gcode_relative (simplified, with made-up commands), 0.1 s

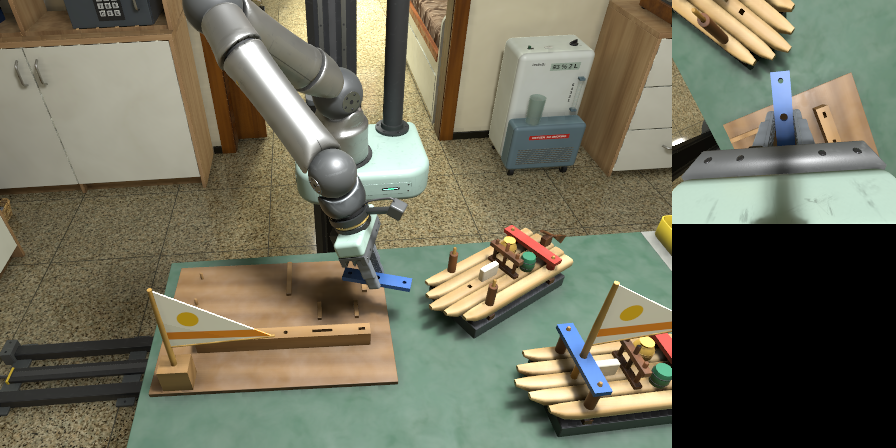R 490 30 102, 11 31 -94, 94 -33 1, 25. Camera 1148 -72 780, -77 4 -64, 7 100 -3

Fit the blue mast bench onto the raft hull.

G91 G1 X0.7 Y16.5 Z6.0 A0.4 B-0.1 C-3.9 S12.8
